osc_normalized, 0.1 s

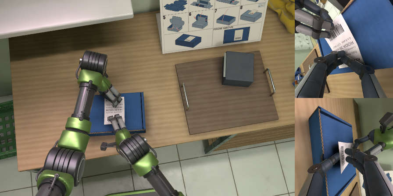R 485 7 101, 78 28 -56, 59 -4 81, 9, tips 0 -15 146, 12 11 146, -12 11 147. L 566 0 83, -49 -38 -79, 45 66 -60, 0, tips 0 1 142, 12 -5 146, -12 -7 146. Base. Camera 212 -87 1354, 27 -3 -96, -12 -99 0

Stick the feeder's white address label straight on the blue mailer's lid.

[0.000, 0.000, 0.000, 0.000, 0.000, 0.000, 0.67, 0.000, 0.000, 0.000, 0.000, 0.006, -0.005, 0.000, 0.000, 0.000, 0.003, 0.000, -0.002, 0.000, 0.000, 0.000, 1.00, 0.000, 0.000, 0.000, 0.000, 0.000, 0.000, 0.000, 0.000, 0.000, 0.000, 0.000, 0.000]
